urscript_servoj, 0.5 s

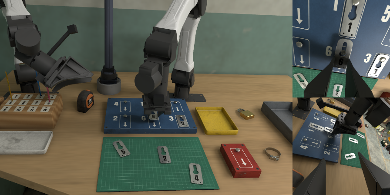R joints 27 -25 142 18 49 106, 252 -42 175, 19 83 -53, 81 18 56, 75. L joints 30 3 119 58 90 30, 253 162 44, 0 0 -100, 0 100 0, 29. Camera 929 66 478, -87 9 -48, 7 100 5
servoj([0.4671, -0.4383, 2.4714, 0.3119, 0.8548, 1.8435]) # right
rq_move(0) # right
servoj([0.5274, 0.0606, 2.0724, 1.0113, 1.5711, 0.5246]) # left
rq_move(157) # left

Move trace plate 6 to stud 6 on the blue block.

servoj([0.5176, 0.0735, 2.0768, 1.0066, 1.5711, 0.5233]) # left
rq_move(191) # left
